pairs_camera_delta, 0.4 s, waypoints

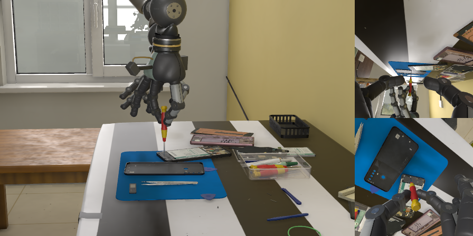R -29 -2 1138, -4 96 29, -66 -25 71, 5, tips 0 -13 144, 23 78 145, 0 11 146, -23 78 145. L -36 -36 1349, 4 84 -54, 100 -1 5, 29, tips 0 25 129, 23 -102 129, 0 -22 131, -23 -103 129. Base. Camera 1051, 0 -97 -22

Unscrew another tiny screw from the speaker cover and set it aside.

R: position x=+1 y=+2 z=+1 rotation rx=+0.1 ry=-52.8 rz=-11.9 grip=-5 thumb thumb_x=+0 thumb_y=+18 thumb_z=-9 index index_x=+0 index_y=+0 index_z=-1 middle middle_x=+0 middle_y=-30 middle_z=-18 ring ring_x=+0 ring_y=+0 ring_z=+0 | L: position x=+0 y=+0 z=+0 rotation rx=+0.3 ry=+0.0 rz=+0.0 grip=+1 thumb thumb_x=+0 thumb_y=+1 thumb_z=+0 index index_x=+0 index_y=+0 index_z=+0 middle middle_x=+0 middle_y=+0 middle_z=+0 ring ring_x=+0 ring_y=+1 ring_z=+1 | base forward=+0 left=-1 turn_left=+0.0
